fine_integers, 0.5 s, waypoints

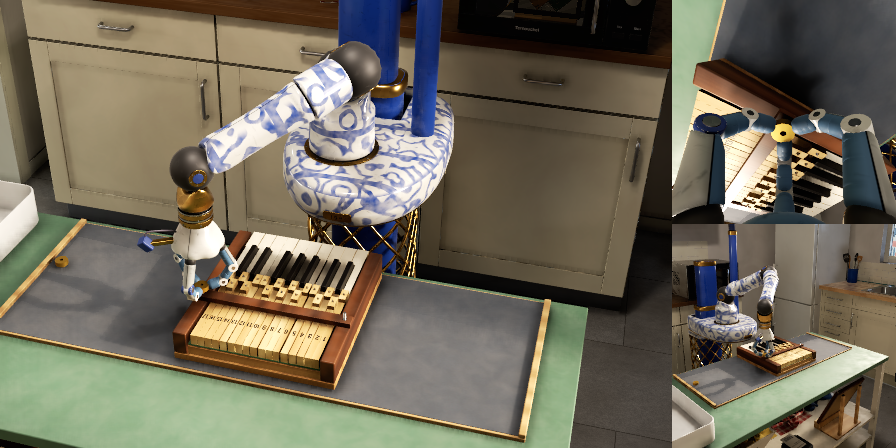R 561 -120 86, 0 0 -100, -100 -2 0, 20, tips 0 -18 131, 14 10 131, -15 9 132. Base. Camera 1909 506 1197, -80 -23 -55, -27 96 1
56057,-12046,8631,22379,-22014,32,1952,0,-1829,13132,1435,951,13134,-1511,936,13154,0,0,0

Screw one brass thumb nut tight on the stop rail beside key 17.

56091,-11848,8636,24776,-19204,-26,2389,0,-2084,13169,1583,986,13172,-1755,1095,13207,0,0,0
